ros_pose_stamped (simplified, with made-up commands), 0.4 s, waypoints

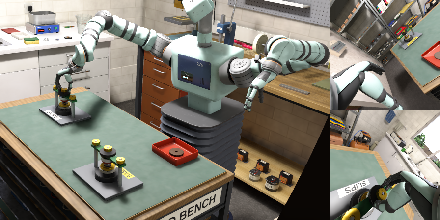R 564 -345 135, 0 -1 -100, 24 -97 1, 35, tips 12 16 104, 20 63 105, 6 63 105. L 397 460 281, 0 0 -100, -100 0 0, 81, tips 13 10 103, 18 -89 104, 3 -90 105. Camera 1547 996 767, -72 -57 -40, -64 76 7
right_pose: {position: {x: 0.5638, y: -0.3448, z: 0.1347}, orientation: {x: 0.993, y: 0.121, z: -0.003, w: 0.003}}
right_gripper: {position: 0.0346}
right_thumb: {thumb_x: 0.0123, thumb_y: 0.0160, thumb_z: 0.1041}
right_index: {index_x: 0.0199, index_y: 0.0629, index_z: 0.1049}
right_middle: {middle_x: 0.0058, middle_y: 0.0633, middle_z: 0.1054}
left_pose: {position: {x: 0.3971, y: 0.4603, z: 0.2812}, orientation: {x: 0.707, y: -0.707, z: 0.000, w: 0.001}}
left_gripper: {position: 0.0806}
left_thumb: {thumb_x: 0.0127, thumb_y: 0.0103, thumb_z: 0.1033}
left_index: {index_x: 0.0178, index_y: -0.0891, index_z: 0.1042}
left_middle: {middle_x: 0.0035, middle_y: -0.0896, middle_z: 0.1052}

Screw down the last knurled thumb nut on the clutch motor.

right_pose: {position: {x: 0.5626, y: -0.3461, z: 0.1345}, orientation: {x: 0.849, y: 0.528, z: -0.001, w: -0.002}}
right_gripper: {position: 0.0348}
right_thumb: {thumb_x: 0.0125, thumb_y: 0.0162, thumb_z: 0.1041}
right_index: {index_x: 0.0199, index_y: 0.0630, index_z: 0.1049}
right_middle: {middle_x: 0.0058, middle_y: 0.0635, middle_z: 0.1046}
left_pose: {position: {x: 0.3969, y: 0.4594, z: 0.2816}, orientation: {x: 0.707, y: -0.707, z: -0.001, w: 0.000}}
